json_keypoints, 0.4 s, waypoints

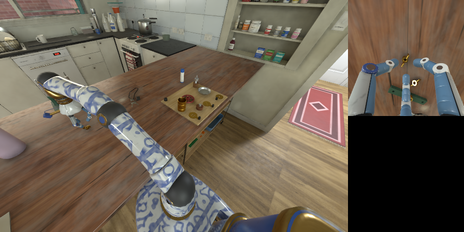R 669 130 58, 4 3 -100, 87 -49 2, 37, tips 0 -27 147, 23 13 146, -23 14 146. Base. Head -46 46. Camera -4 93 555, 48 -50 -72, -72 -69 0
{"arm": {"points": [664.7, 126.7, 178.1, 644.0, 144.3, 57.7, 694.0, 116.0, 58.7], "thumb": [0.0, -26.9, 146.7], "index": [23.1, 13.3, 146.2], "middle": [-22.8, 13.6, 146.3]}, "base": [0.0, 0.0, 0.000], "head": [-0.807, 0.798]}

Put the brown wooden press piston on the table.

{"arm": {"points": [645.3, 72.7, 221.9, 631.5, 86.4, 101.7, 667.7, 65.9, 102.4], "thumb": [0.0, -17.5, 144.3], "index": [13.4, 7.1, 142.7], "middle": [-13.0, 7.4, 142.8]}, "base": [0.0, 0.2, 0.000], "head": [-0.804, 0.798]}
